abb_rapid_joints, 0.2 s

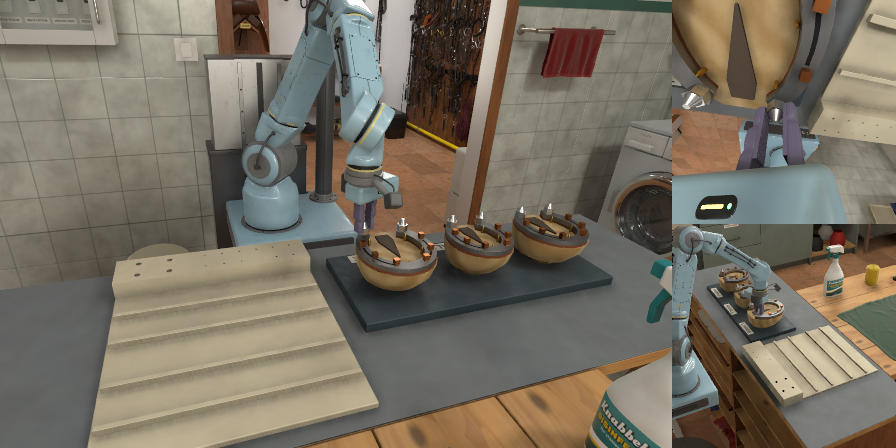R joints -51 23 -48 116 7 59 131, 469 96 122, 0 1 -100, 40 -91 -1, 17. Torso joints 438. Base. Camera 1159 -196 486, -85 30 -44, 31 95 3
MoveAbsJ [-50.6,22.9,-47.8,115.8,7.1,59.1,130.6], vmax, fine, tool0;
g_MoveTo 16.6;
Set_torso [437.8];
Set_base [0.0,0.0,0.0];

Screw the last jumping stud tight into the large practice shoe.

MoveAbsJ [-55.2,24.5,-54.1,116.5,9.8,60.6,147.2], vmax, fine, tool0;
g_MoveTo 0.0;
Set_base [0.0,-0.1,0.0];
